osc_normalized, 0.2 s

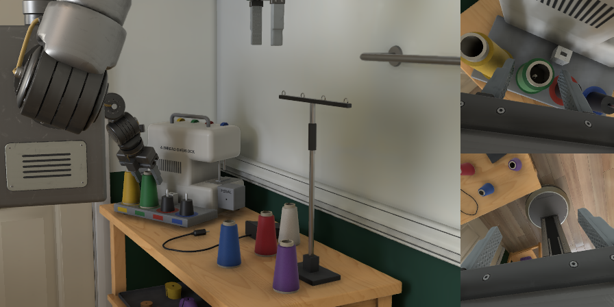R 456 27 539, 0 0 -100, 0 -100 0, 110. L 346 804 118, 40 43 -81, 73 -68 0, 63. Base. Camera 39 -1218 544, 26 95 -17, 96 -27 0

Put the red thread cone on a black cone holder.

[0.000, 0.000, 0.000, 0.000, 0.000, 0.000, -1.00, -0.001, -0.003, 0.041, 0.000, 0.000, 0.000, -0.15, 0.000, 0.000, 0.000]
